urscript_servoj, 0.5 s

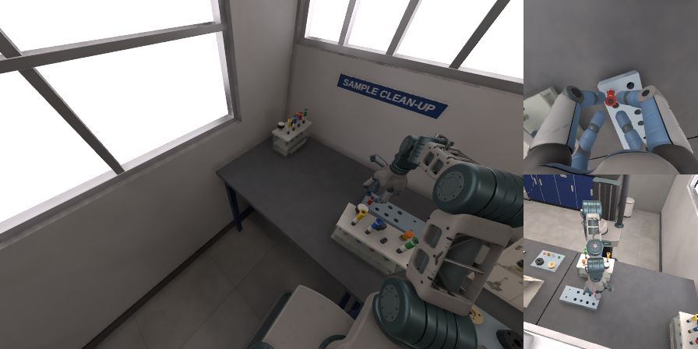R joints 5 -25 33 85 0 62 85, 643 134 109, 0 0 -100, 42 -91 0, 32, tips 0 -25 157, 26 0 157, 0 26 157, -25 0 157. Torso joints 584. Base. Camera -2 215 733, 49 44 -76, 67 -74 0
servoj([0.0894, -0.4319, 0.5823, 1.4843, 0.0009, 1.0751, 1.4841])
rq_move(205)
set_thumb([0.000, -0.025, 0.157])
set_index([0.026, 0.000, 0.157])
set_middle([0.000, 0.026, 0.157])
set_ring([-0.025, 0.000, 0.157])
set_torso([0.584])
set_base([0.000, 0.000, 0.0000])

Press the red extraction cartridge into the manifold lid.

servoj([0.0911, -0.4335, 0.6010, 1.4996, 0.0005, 1.0418, 1.4841])
set_index([0.025, 0.000, 0.157])
set_middle([0.000, 0.025, 0.157])
set_ring([-0.026, 0.000, 0.157])
set_base([0.000, 0.000, -0.0002])
